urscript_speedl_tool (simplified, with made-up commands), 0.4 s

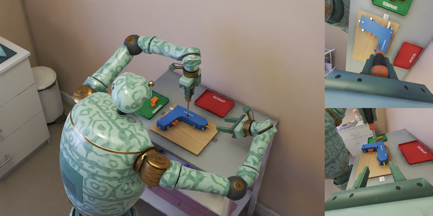R 263 1395 1314, -74 41 54, 59 1 80, 56. L 116 1316 1421, 0 100 -1, 54 1 84, 29. Base. Camera 1514, 0 70 71, 100 0 0

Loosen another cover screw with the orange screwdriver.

right: speedl(in_tool([0.000, 0.000, 0.000, 0.00, 0.00, 0.00]), a=5)
right: rq_move(124)
left: speedl(in_tool([0.001, 0.007, 0.000, 0.01, -0.01, -2.17]), a=5)
left: rq_move(255)
set_base([0.000, 0.000, 0.000])
